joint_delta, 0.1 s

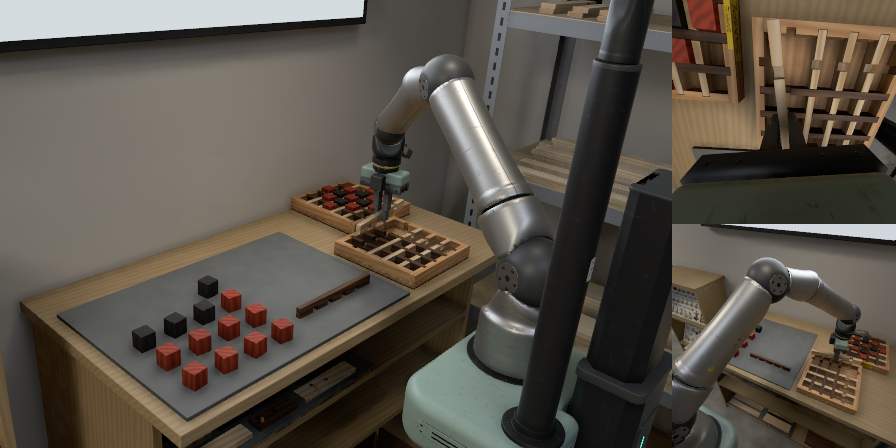R joints 20 46 -15 81 13 55 43, 572 -297 891, 0 0 -100, -99 -17 0, 11. Torso joints 500. Camera -338 930 1530, 60 -69 -40, -74 -67 6

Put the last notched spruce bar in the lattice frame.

R497516484502518486555489
